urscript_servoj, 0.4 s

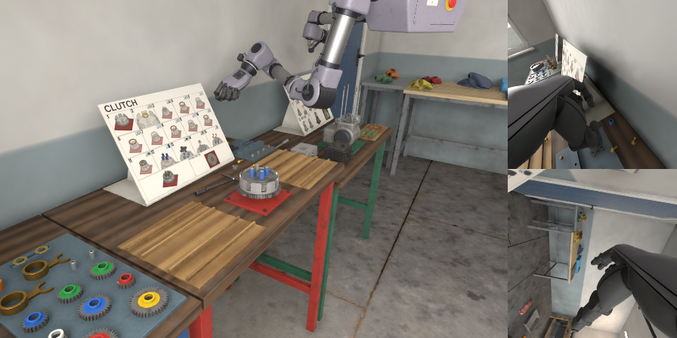R joints 71 -4 17 104 97 -152, 643 -364 338, -59 -67 -45, 68 -71 16, 96, tips 15 -12 123, 26 105 124, 5 106 125, -16 106 122, -40 102 103. L joints 2 11 104 -34 -101 107, 414 456 187, 30 15 -94, 33 -94 -5, 14, tips 15 -26 109, 23 -67 110, 5 -44 74, -11 -40 66, -27 -38 59. Torso joints 599. Base. Camera -774 1057 492, 78 -48 -40, -52 -85 2
servoj([1.2473, -0.0676, 0.2955, 1.8160, 1.6863, -2.6545]) # right
rq_move(0) # right
set_thumb([0.015, -0.012, 0.123]) # right
set_index([0.026, 0.105, 0.124]) # right
set_middle([0.005, 0.106, 0.125]) # right
set_ring([-0.016, 0.106, 0.122]) # right
set_little([-0.040, 0.102, 0.103]) # right
servoj([0.0339, 0.1836, 1.8126, -0.5903, -1.7585, 1.8709]) # left
rq_move(218) # left
set_thumb([0.015, -0.026, 0.109]) # left
set_index([0.023, -0.067, 0.110]) # left
set_middle([0.005, -0.044, 0.074]) # left
set_ring([-0.011, -0.040, 0.066]) # left
set_little([-0.027, -0.038, 0.059]) # left
set_torso([0.599])
set_base([0.000, 0.000, 0.0000])

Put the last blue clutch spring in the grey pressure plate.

servoj([1.2375, -0.0684, 0.3165, 1.8142, 1.6891, -2.6648]) # right
servoj([0.0248, 0.1362, 1.6110, -0.5789, -1.5025, 1.6794]) # left
set_index([0.022, -0.066, 0.110]) # left
